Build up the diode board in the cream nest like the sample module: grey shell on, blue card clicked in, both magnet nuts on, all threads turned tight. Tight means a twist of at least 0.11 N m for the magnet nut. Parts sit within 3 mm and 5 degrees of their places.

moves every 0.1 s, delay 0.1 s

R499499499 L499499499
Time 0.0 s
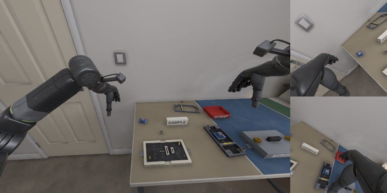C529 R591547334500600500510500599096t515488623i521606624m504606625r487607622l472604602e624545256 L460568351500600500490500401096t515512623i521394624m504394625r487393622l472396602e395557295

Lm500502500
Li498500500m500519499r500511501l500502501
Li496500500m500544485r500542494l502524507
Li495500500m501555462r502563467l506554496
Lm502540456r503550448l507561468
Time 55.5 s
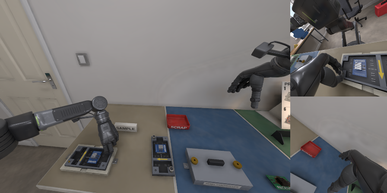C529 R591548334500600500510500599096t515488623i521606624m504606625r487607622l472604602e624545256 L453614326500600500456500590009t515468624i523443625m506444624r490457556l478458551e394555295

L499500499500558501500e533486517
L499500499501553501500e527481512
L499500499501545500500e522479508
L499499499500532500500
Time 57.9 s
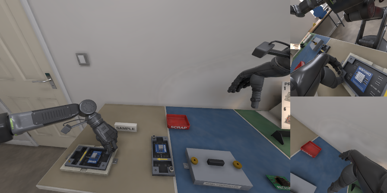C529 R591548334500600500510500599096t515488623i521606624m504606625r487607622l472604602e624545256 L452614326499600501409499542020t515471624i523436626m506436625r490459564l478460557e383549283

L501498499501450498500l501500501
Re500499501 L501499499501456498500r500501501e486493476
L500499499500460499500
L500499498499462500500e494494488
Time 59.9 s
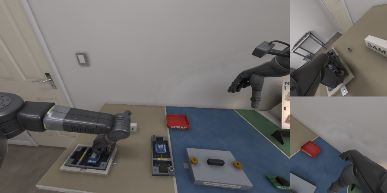C529 R591548334500600500510500599096t515488623i521606624m504606625r487607622l472604602e624545256 L452614326500600501598500482020t515471624i523436626m506436625r490460566l478461560e408539300

hold
hold
hold
hold
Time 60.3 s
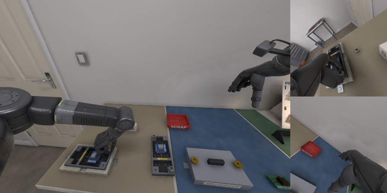C529 R591547334500600500510500599096t515488623i521606624m504606625r487607622l472604602e624544256 L452613326500600501600500508020t515471624i523436626m506436625r490460566l478461560e411537301

L499500499t500496500i500506499m500504500
L499500500t500495500i500507499m500505500
Li500506500m500505500
Lt500501500i500499500m500505500
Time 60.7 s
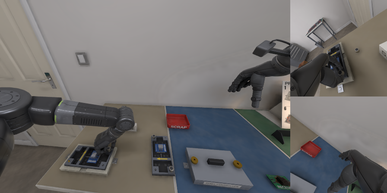C529 R591547334500600500510500599096t515488623i521606624m504606625r487607622l472604602e624544256 L452613326500600501600500508014t515469624i524440625m506439625r490460566l478461560e411537301

L499500499i500499500m500505500
L499500499500502500500t500498500i500502500m500501500
L499500499500514500500t501491498i499506499m500502498r500500499l500499499
L499499500500529500500t501487497i499507498m500503498r500500497l501500497
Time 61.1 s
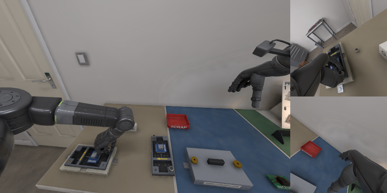C529 R591547334500600500510500599096t515488623i521606624m504606625r487607622l472604602e624544256 L452614326500600500600500507013t515470625i524440626m506443626r490460566l478461560e411537301

L499499499500543500500t500490497l501499497e483490489
L499499499500552500500t500489497i499506498m500504498r500500497
L499498499500558500500t500488497i499507498r500500497l501499497
L499499499500558500500t500487496i498508497m500505497e459499473
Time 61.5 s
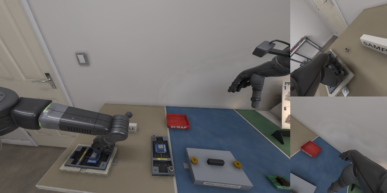C529 R591548334500600500510500599096t515488623i521606624m504606625r487607622l472604602e624545256 L452614326500600500589500454010t516467624i524441626m506443625r490460563l479460557e405535297

L499499499501557500500t500485495i498509497m500506497r500500497l500500498e451509467
L500498499501557500500t500484494i498510496m500507497r500499497l500500498
L499498499501556500500l500500498
L499498499500556500500r500499497l500499498
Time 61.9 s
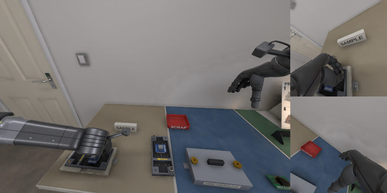C529 R591548334500600500510500599096t515488623i521606624m504606625r487607622l472604602e624545256 L453615326500600500529500404009t516466624i524441626m506443625r490460560l479460554e387538285

L499498499500551500500l500499498
L500499499500545499500
L500499499500541499500r500499499l500499499e489503482
L500499499500538499500
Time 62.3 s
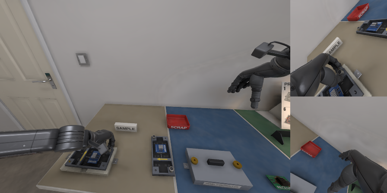C529 R591548334500600500510500599096t515488623i521606624m504606625r487607622l472604602e624545256 L453614326499600500458500409008t516466624i525441626m506443625r490459557l478459551e374544270

L500499499500534499500e497506496
L500499499500533500500r500498499
L500499499500534500500
L500498498500537500500
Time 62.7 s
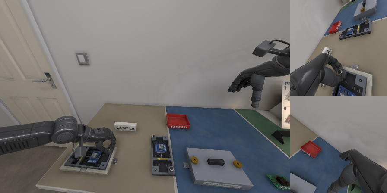C529 R591547334500600500510500599096t515488623i521606624m504606625r487607622l472604602e624544256 L452614326500600501420500441008t515466624i525441625m506443625r490458556l478458551e372545267

L500499498500542500500e506527515
L500499498500546500500e510532522
L499500498500552500500
L499500498500557501500
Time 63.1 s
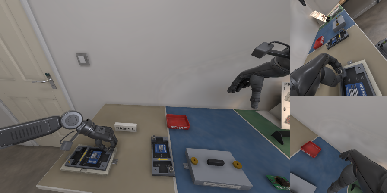C529 R591548334500600500510500599096t515488623i521606624m504606625r487607622l472604602e624545256 L453615327500600501400500492008t515466624i525442625m506443625r490457556l478458551e374554274

L500499498500558501500e534503541
L499499498500559501500t503485495
L499499498500559501500e540497537
L499499498500559501500e541491532
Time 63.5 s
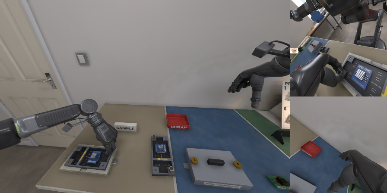C529 R591548334500600500510500599096t515488623i521606624m504606625r487607622l472604602e624544256 L453614326501600500425500566008t514466624i524442625m506443625r490457556l478458551e386556288

L499499498501559501500
L498499499501558501500e535494522
L498500499501558502500e533487518
L498499499501556502500e529479513
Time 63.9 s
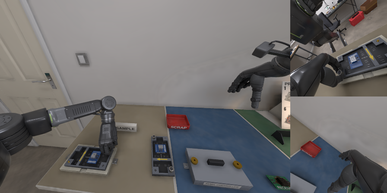C529 R591548334500600500510500599096t515488623i521606624m504606625r487607622l472604602e624545256 L453614326502600500497500600008t516467624i524443625m506444625r490457556l478458551e401555299

L498498499501548501500e523476508
L498499500501537501500
L498499500501521501500
hold
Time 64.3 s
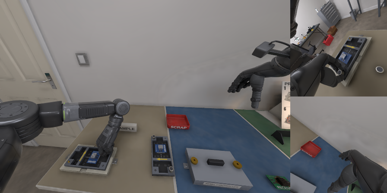C529 R591548334500600500510500599096t515488623i521606624m504606625r487607622l472604602e624545256 L452614326501600500560500580008t516467624i524443625m506444625r490457556l478458551e410547303

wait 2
Lt500485495i498507498m499504498
Lt500493498i499503499m500502499
Lt500501500i500500499m501500500
L498499499500497500500i500499500m501499500
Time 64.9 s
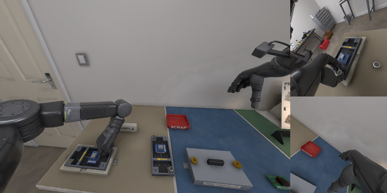C529 R591548334500600500510500599096t515488623i521606624m504606625r487607622l472604602e624545256 L452614326500600500565500576009t516467624i524442625m506444625r490457556l478458551e410547303

L498499499500485500500t500501500i500498500m500498500e498499499
L499499500500470500500t500501500i500498500m500498500
L499499500500456500500t501503500i500497500m500497500
L499499499500447499500m500497499e479507491
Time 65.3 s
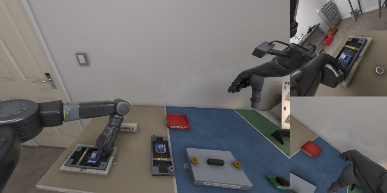C529 R591548334500600500510500599096t515488623i521606624m504606625r487607622l472604602e624545256 L452614326500600500549500587014t516470624i524440625m507441625r490457556l478458551e409547302

L499499499500443499500t500501499i500498500
L499498499501442499500t500499500i500498500m500497500r500502502l500501502e467503481
L499499499500442499500t499499500m500497501r500501504l500501503
L499499499500442499500r500502507l501502506e463499472
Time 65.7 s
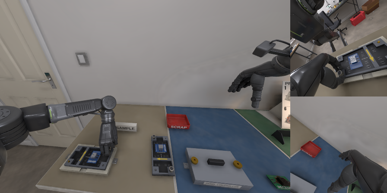C529 R591547334500600500510500599096t515488623i521606624m504606625r487607622l472604602e624544256 L452614326500600500474500597019t516472624i524437625m507438624r490457556l478458551e399549297

L500500499500442499500l500501504
L500498499500443500500r500500504l500500503
L499499498500442500500i499499500r500500502l500500502e465498462
L500499499501442499500r500500502
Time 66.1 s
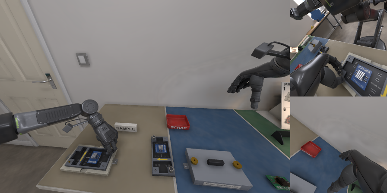C529 R591548334500600500510500599096t515488623i521606624m504606625r487607622l472604602e624545256 L452615327499600500412500548020t515471624i524437625m507436625r490459563l478460557e384550285

L500499498501448499500
Re500499501 L501498498501455499500r500500502l501500501e484492474
L501498499500460500500r500501501
L501499499500462500500r500501501
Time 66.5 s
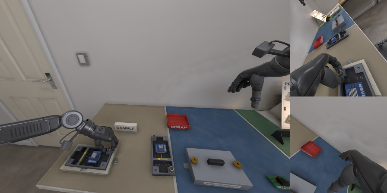C529 R591548334500600500510500599096t515488623i521606624m504606625r487607622l472604602e624545256 L452614326500600500403500477020t515471624i523436625m507436625r490459565l478460558e374547272

L500499499500464499500l500501501e495500491
L500499498500465499500e494510494
L500499499500464500500
L500499500500460500500
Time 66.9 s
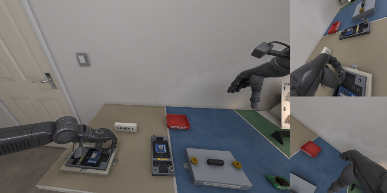C529 R591548334500600500510500599096t515488623i521606624m504606625r487607622l472604602e624545256 L452615326500600500426500433020t515471624i523436625m507436625r490460566l479461560e371547268

L500498501501456500500
L500499500500451500500e513518525
L500499500500447500500
L500500500500444499500
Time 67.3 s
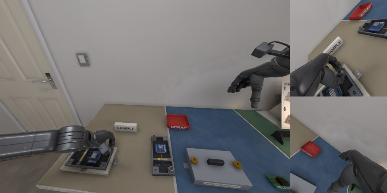C529 R591548334500600500510500599096t515488623i521606624m504606625r487607622l472604602e624545256 L452614327500600500477500403020t515471624i523436625m507436625r490460566l479461560e374550273

L500498500501443500500e543490547
L500499499500441500500e550489546
L500499499499441501500e550488540
L500499499499441501500e551480533
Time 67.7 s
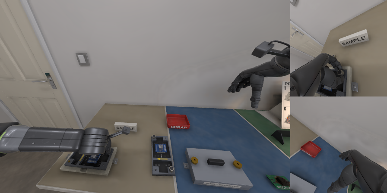C529 R591548334500600500510500599096t515488623i521606624m504606625r487607622l472604602e624545256 L452614326501600501552500415020t515471624i523436625m507436625r490460566l479461560e389549290

L499499499499441501500e548470524
L499498499499445500500e542471516
L500498499499453500500e532479510
L499499499499467500500
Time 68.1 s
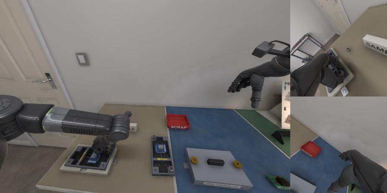C529 R591548334500600500510500599096t515488623i521606624m504606625r487607622l472604602e624545256 L452614326500600501598500478020t515471624i523436625m507436625r490460566l479461560e407540300

L499498500500484500500
hold
hold
hold
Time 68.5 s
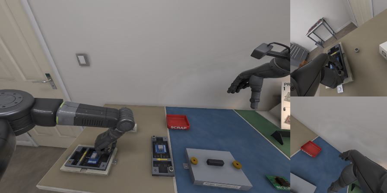C529 R591548334500600500510500599096t515488623i521606624m504606625r487607622l472604602e624545256 L452615327500600500600500508020t515471624i523436625m507436625r490460566l479461560e411539301

Lt500497500i500502500m500503500
L499499499t500495500i500504500m500505500
Lm500505500
Lt499498500i500504500m500505500
Lt499501500i500504500m500505500
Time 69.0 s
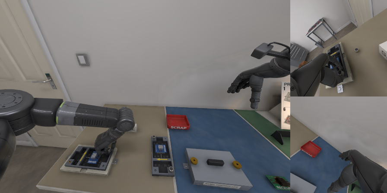C529 R591548334500600500510500599096t515488623i521606624m504606625r487607622l472604602e624545256 L452615327500600500600500508014t516469625i523439625m507440625r490460566l479461560e411539301

L499499499500502500500i500505500m499500500
L499499499500514500500t500494498i500501499m499502498
L500500499500529500500t501486496i499502498m499504497r500500498l500499498e493493495
L499499499500544500500t501485496i499503498m500505498r500500497l501500497
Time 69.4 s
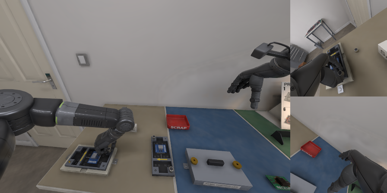C529 R591548334500600500510500599096t515488623i521606624m504606625r487607622l472604602e624545256 L452615327500600500600500501013t515470625i524442626m506442625r490460566l479461560e411538301

L498499499500552500500i499505498l501499497
L498498499500558500500i499506498m500506498r500500497l501499497e466493478
L499499499500558500500t500487496i499507498m500507497r500500497
L500499499500558499500t500485495i499508498r500500497l500500498
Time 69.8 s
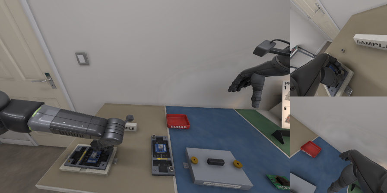C529 R591547334500600500510500599096t515488623i521606624m504606625r487607622l472604602e624544256 L452614326500600500578500437010t516466624i523440625m506443625r490460563l479460556e401535295

L499500499500558499500t500484495m500507497r500500497l500500498e446520460
L499499499501558500500i498509497l500500498
L499499499501555500500r500499497l500499498
L499499499501550499500
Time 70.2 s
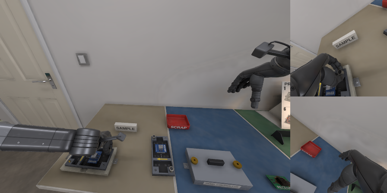C529 R591548334500600500510500599096t515488623i521606624m504606625r487607622l472604602e624545256 L453615326500600499508499400009t516465624i524440625m506442625r491460559l479460553e382540280

L499499499500545499500e479507471
L500499499500541499500t499486495m499508496r499499499l500499499
L500499499500537499500
L500498499500534499500e495513496
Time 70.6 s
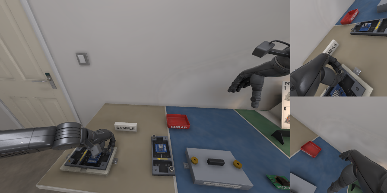C529 R591547334500600500510500599096t515488623i521606624m504606625r487607622l472604602e624544256 L452614326499600500445499417009t516465624i523440625m506442625r490459557l479459552e373543269

Re499499500 L500498499500534500500r500499499l500500499e496521500
L500499499500535500500e499522504
L500500499500538500500e503520510
Re499501501 L500499499500543500500e508518517
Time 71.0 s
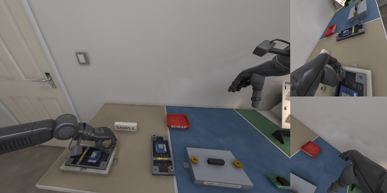C529 R591547334500600500510500599096t515488623i521606624m504606625r487607622l472604602e624544256 L452614326500600500413499451009t515465624i523440625m505442625r490458556l478458551e372550268

L500499499500547500500
L500499499500553500500
L500499498500557499500
L500499498500558499500e533501538
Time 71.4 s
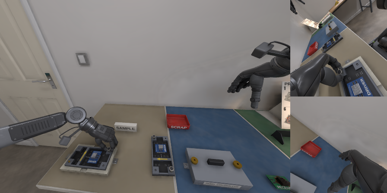C529 R591548334500600500510500599096t515488623i521606624m504606625r487607622l472604602e624545256 L452614327499600500401499513009t515465624i523440625m505442625r490458556l478458551e377556277

L500499498500559500500
L499499498501559501500e539496535
L499499498501559500500e540495532
L499499498500558501500
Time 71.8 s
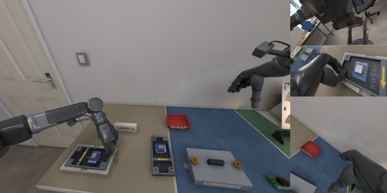C529 R591548334500600500510500599096t515488623i521606624m504606625r487607622l472604602e624545256 L453615326501600500441500581009t514466624i523441625m505443625r490458556l478458551e391556292

L499499498500558501500e536493522
L499499498501558501500e532485517
L499498499501555501500t501484495m501506498r500499500e528478512
L498499499500548501500e522476507
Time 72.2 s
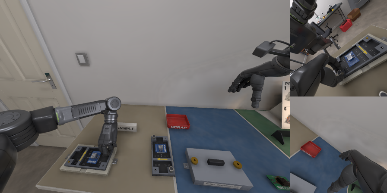C529 R591548334500600500510500599096t515488623i521606624m504606625r487607622l472604602e624545256 L453614326501600500519500598009t515467624i523442625m505444624r490458556l478458551e405553301

L498498499500536501500
L498499499500519500500t500486495i499506497m500505497
Lt500489496i499505498m500504498
L498499499501501500500
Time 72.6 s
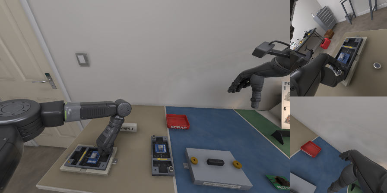C529 R591548334500600500510500599096t515488623i521606624m504606625r487607622l472604602e624545256 L452614326500600499564500576009t515467624i523442625m507443625r490457556l478458551e410547303

Lt500489497
Lt500488496
Lt500489497
Lt500495499i500502500m500502500
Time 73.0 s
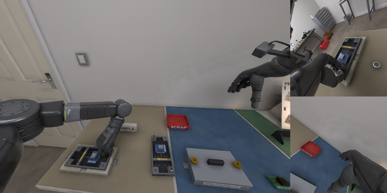C529 R591548334500600500510500599096t515488623i521606624m504606625r487607622l472604602e624545256 L452615326500600500565500576010t515467624i523441625m507443625r490457556l478458551e410547303

Lt500501500i500499500m500499500
Lt500501500i500499500
L499499499500499500500t500501500i500498500m500498500
L499499499500488500500t500501500i500497500m500498500
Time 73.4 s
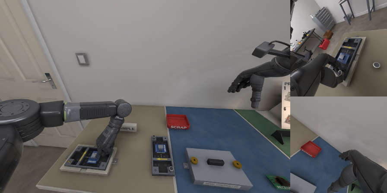C529 R591548334500600500510500599096t515488623i521606624m504606625r487607622l472604602e624545256 L452614326500600500565500576014t514470624i523440625m507441625r490457556l478458551e410547303

L499500499500473500500i500498500m500498500
L499500500500459500500t500501500e490504496
L499500500500449500500
L499498499500443500500e474505487
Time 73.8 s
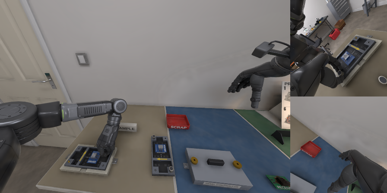C529 R591548334500600500510500599096t515488623i521606624m504606625r487607622l472604602e624545256 L452615326500600500529500596017t514471624i523438625m507439625r490457556l478458551e408548302

L499499498500442500500t501499500m500497500r500501502l500501501e469504483
L499498499501441499500i500499500r500500504l501502505
L499499499501442499500t501500500i500498500r500501503l500501504e461501472
L499499499500441499500r500502506l501502504
